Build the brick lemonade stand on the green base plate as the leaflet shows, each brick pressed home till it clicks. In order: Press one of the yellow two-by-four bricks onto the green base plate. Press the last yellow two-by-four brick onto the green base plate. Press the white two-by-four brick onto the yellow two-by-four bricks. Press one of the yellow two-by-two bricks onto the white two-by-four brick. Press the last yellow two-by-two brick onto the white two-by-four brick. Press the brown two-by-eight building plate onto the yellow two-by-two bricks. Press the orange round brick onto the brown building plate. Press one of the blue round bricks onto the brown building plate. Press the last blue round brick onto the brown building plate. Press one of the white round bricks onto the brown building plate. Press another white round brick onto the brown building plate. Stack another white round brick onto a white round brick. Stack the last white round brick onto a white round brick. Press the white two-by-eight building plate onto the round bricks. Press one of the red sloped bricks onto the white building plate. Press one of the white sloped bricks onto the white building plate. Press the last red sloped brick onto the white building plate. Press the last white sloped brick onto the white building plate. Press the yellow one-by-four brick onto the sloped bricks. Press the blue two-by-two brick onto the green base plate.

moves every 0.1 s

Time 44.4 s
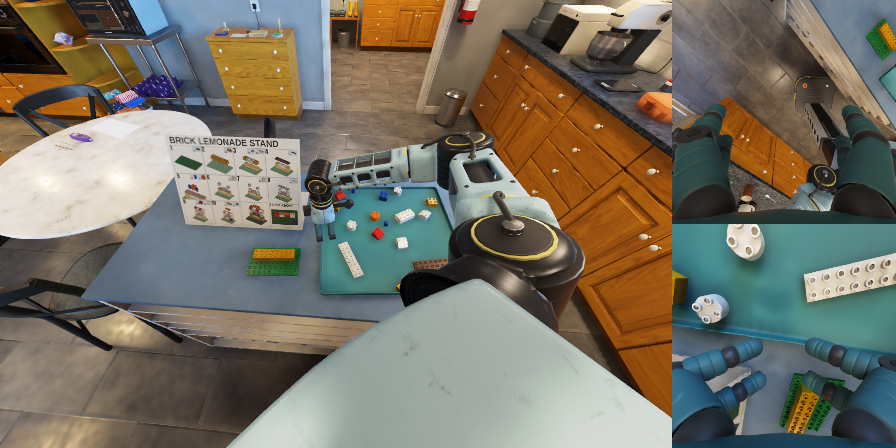C552 R494645358499600500520501402034t519475609i519525610m481525610r481475610e561565339 L384520232500600500575500566112t519566631i519434631m481434631r481566631e415499171 E459552

R580494526500492499500
R580495526499492499500
R579496526500492499500
R579497525500492499500
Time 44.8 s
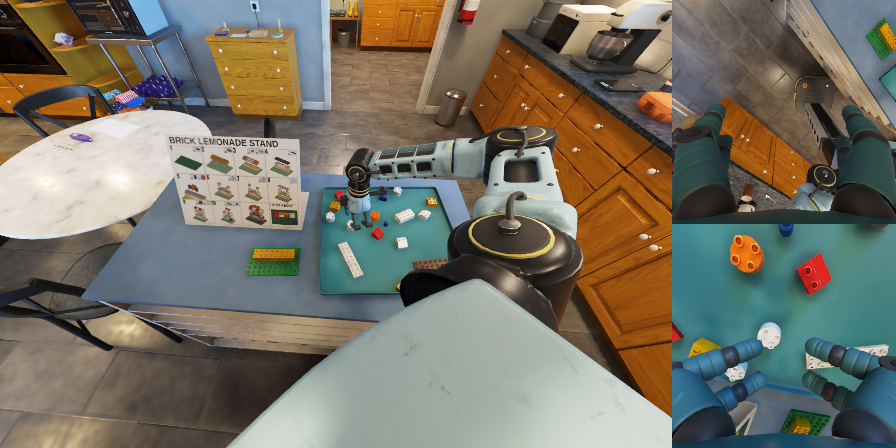C552 R519644367500600500529500404034t519475609i519525610m481525610r481475610e578559332 L383519232500600500575500566112t519566631i519434631m481434631r481566631e415499171 E459552

R579498525500492500500
R579500525500492500500
R579503526500492500500
R576506524500491499500
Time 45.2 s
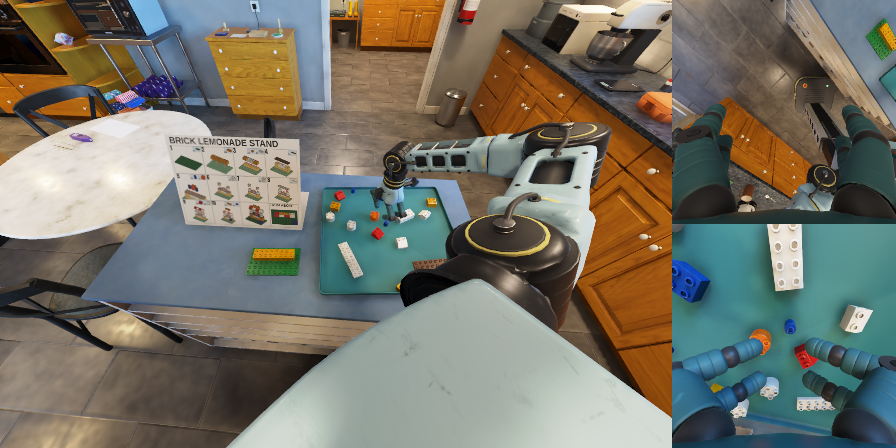C552 R545644376499600499537500407034t519475609i519525610m481525610r481475610e588553325 L383519232500600500575500566112t519566631i519434631m481434631r481566631e415499171 E459552

R569510522501491499500
R554515517501493499500
R538517512501495499500
R522513506
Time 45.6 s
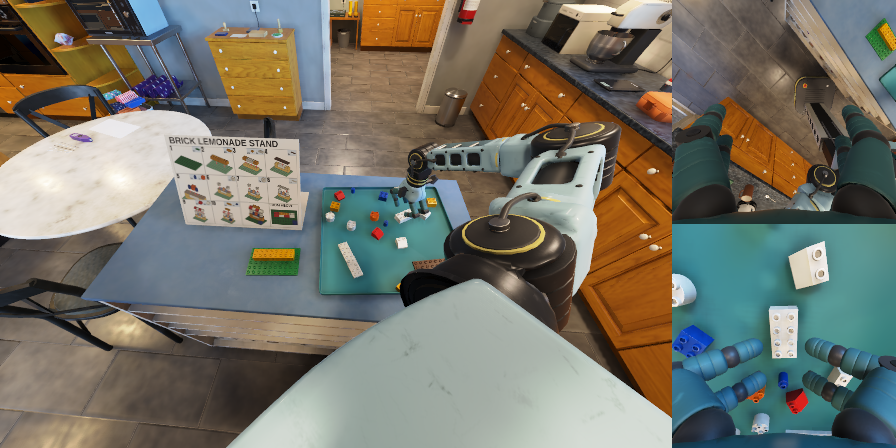C552 R562649381500600499545500410034t519475609i519525610m481525610r481475610e590552323 L383519232500600500575500566112t519566631i519434631m481434631r481566631e415499171 E459552

hold
R503502500
hold
hold
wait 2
